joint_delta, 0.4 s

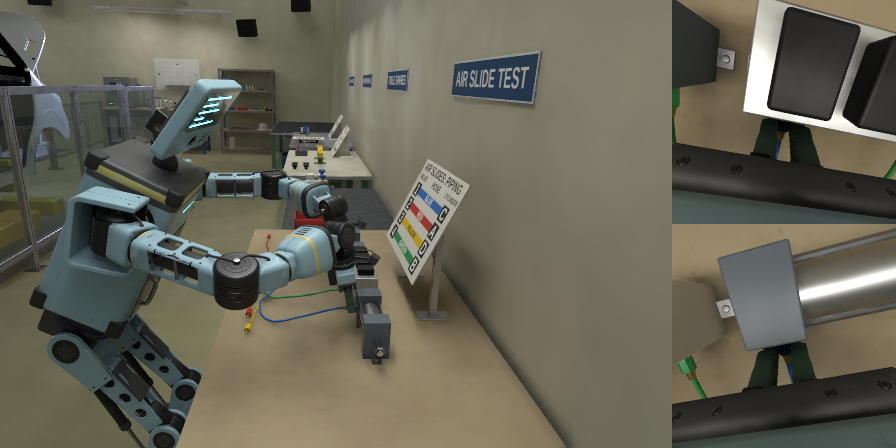R joints 104 29 -73 79 -111 90 -134, 628 -184 55, 20 1 -98, 0 -100 0, 14. L joints 117 16 -94 71 -98 81 -125, 627 84 56, 18 1 -98, -1 -100 -1, 14. Torso joints 400. Base. Camera 508 -1296 634, 6 95 -30, 100 -6 3

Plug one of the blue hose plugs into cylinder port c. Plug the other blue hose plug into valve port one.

R499502501503489486501486 L499500500496489487498487 B501500500
